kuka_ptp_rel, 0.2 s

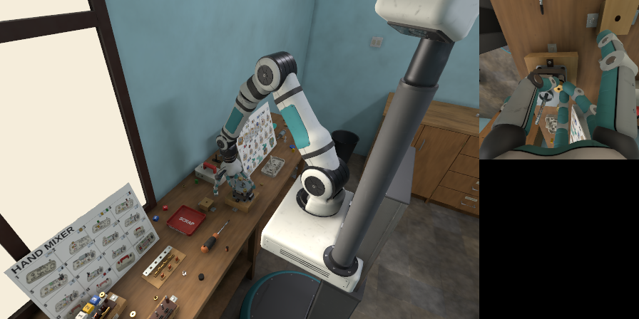R joints 13 33 119 -7 34 49, 467 -107 121, -13 -4 -99, 56 -83 -4, 11, tips 0 -13 145, 89 -29 145, 12 5 144, 2 14 144, -92 -30 144. Torso joints 742. Base. Camera -21 662 958, 41 -69 -60, -85 -52 2

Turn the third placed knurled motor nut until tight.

PTP_REL {A1 0.02, A2 -0.04, A3 0.06, A4 0.01, A5 -0.03, A6 -0.03}
GRIP(0.0)
SET_thumb({thumb_x -2.0, thumb_y -21.0, thumb_z 21.0})
SET_middle({middle_x 18.7, middle_y 8.9, middle_z 15.9})
SET_ring({ring_x 0.7, ring_y 24.0, ring_z 18.1})
